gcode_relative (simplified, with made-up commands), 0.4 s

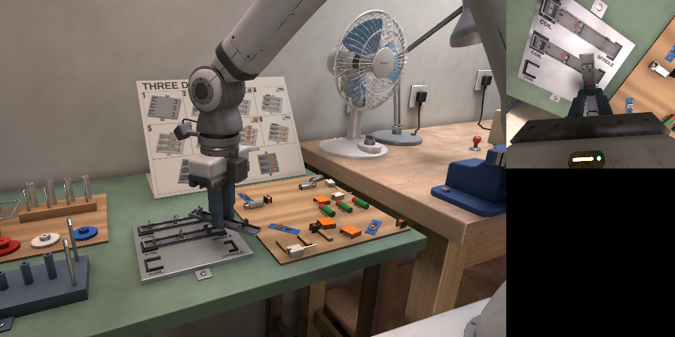R 420 291 896, 0 -1 -100, 62 -78 1, 22. Camera -95 420 1172, 89 -32 -33, -34 -94 0

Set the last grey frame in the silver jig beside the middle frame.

G91 G1 X-24.0 Y45.9 Z-1.4 A0.3 B0.2 C39.2 S0.0
